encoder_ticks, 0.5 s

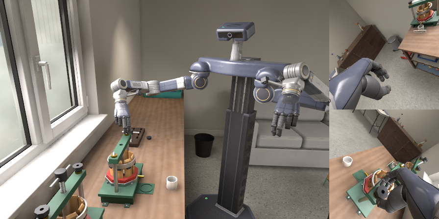R joints 45 81 -69 56 100 -79 -53, 608 -275 275, 0 0 -100, 50 87 0, 30, tips 15 22 125, 24 68 125, 6 66 125, -11 43 55, -22 42 50. L joints 92 91 -56 114 85 -89 31, 396 380 404, 0 0 -100, -98 -17 0, 16, tips 15 -31 125, 24 -63 125, 6 -63 125, -10 -41 66, -21 -39 60. Torso joints 609. Base. Camera 1238 610 735, -68 -66 -31, -70 72 1
2565,2967,1265,2681,3184,1147,1439,30,15,22,125,24,68,125,6,66,125,-11,43,55,-22,42,50,3093,3084,1414,3343,3017,1033,2401,16,15,-31,125,24,-63,125,6,-63,125,-10,-41,66,-21,-39,60,609,0,0,2048

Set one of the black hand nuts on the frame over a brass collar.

2565,2966,1265,2681,3184,1147,1439,53,15,12,125,24,80,125,6,80,125,-11,42,60,-22,41,53,3093,3084,1414,3343,3017,1033,2401,17,15,-32,125,24,-63,125,6,-63,125,-10,-41,66,-21,-39,59,609,0,0,2048
